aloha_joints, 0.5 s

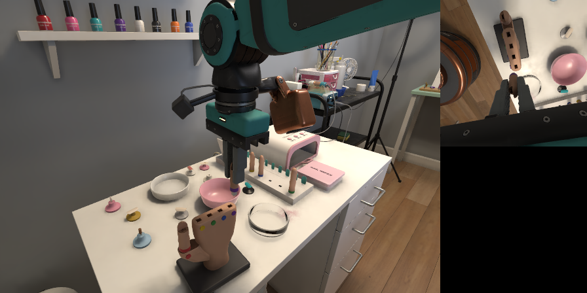R joints 4 3 100 0 76 94, 686 -45 218, 0 -1 -100, 99 -14 0, 14. Camera 440 208 435, 68 -60 -42, -67 -74 -1
[0.070, 0.060, 1.751, -0.007, 1.327, 1.644, 0.12]

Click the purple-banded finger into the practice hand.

[0.063, 0.064, 1.749, -0.003, 1.325, 1.658, 0.00]
